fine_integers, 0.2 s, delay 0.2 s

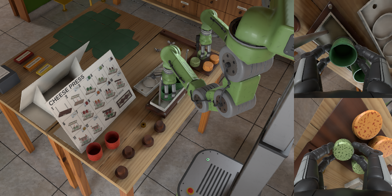R 422 -432 43, 0 0 -100, -67 74 0, 43, tips 19 -29 147, 18 30 147, -18 30 147, -18 -29 147. L 434 -28 74, 0 0 -100, 67 -74 0, 56, tips 19 36 146, 18 -36 147, -18 -36 147, -18 36 147. Base. Camera -14 878 1203, 35 -55 -76, -84 -54 0
42190,-43205,4298,11210,-29302,7,4341,1853,-2912,14705,1842,3029,14664,-1842,2985,14672,-1842,-2923,14662,43356,-2774,7404,29341,11226,49,5615,1891,3648,14645,1842,-3567,14656,-1842,-3610,14697,-1842,3628,14692,0,0,0

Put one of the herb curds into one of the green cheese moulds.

42143,-43228,4098,11209,-29333,68,2532,1854,-2116,14420,1842,1717,14318,-1842,1748,14308,-1842,-1725,14315,43282,-2716,9349,29331,11230,59,6883,1884,4473,14641,1842,-4481,14648,-1842,-4429,14681,-1842,4478,14676,-10,8,2
